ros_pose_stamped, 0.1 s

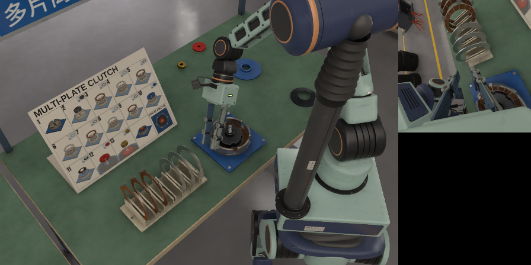R 159 356 139, -59 13 -80, 67 63 -39, 32. Base. Camera -616 339 1130, 63 4 -78, 7 -100 0
pose: {position: {x: 0.1592, y: 0.3556, z: 0.1389}, orientation: {x: -0.426, y: -0.848, z: 0.078, w: 0.306}}
gripper: {position: 0.0319}
base: {forward: 0.0000, left: 0.0000, turn_left: 0.000}

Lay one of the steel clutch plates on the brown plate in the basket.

pose: {position: {x: 0.1479, y: 0.3588, z: 0.1329}, orientation: {x: -0.428, y: -0.816, z: 0.077, w: 0.380}}
